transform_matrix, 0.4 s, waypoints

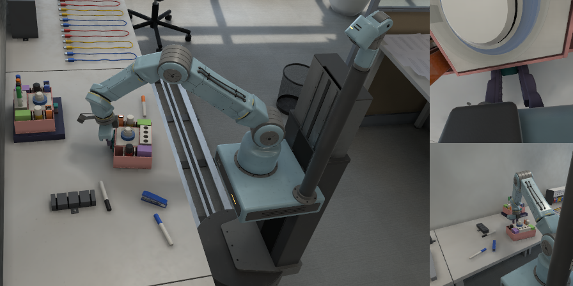R 571 -205 50, -17 3 -98, 20 98 0, 21. Base. Camera 774 1123 1313, -32 -67 -67, -94 28 16
matrix: -0.964 0.201 -0.175 0.571 0.197 0.980 0.035 -0.205 0.178 -0.001 -0.984 0.050; gripper: 0.021
base: 0.000 0.000 0.000

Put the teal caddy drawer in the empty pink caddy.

matrix: -0.964 0.200 -0.174 0.564 0.198 0.980 0.030 -0.204 0.176 -0.006 -0.984 0.050; gripper: 0.000
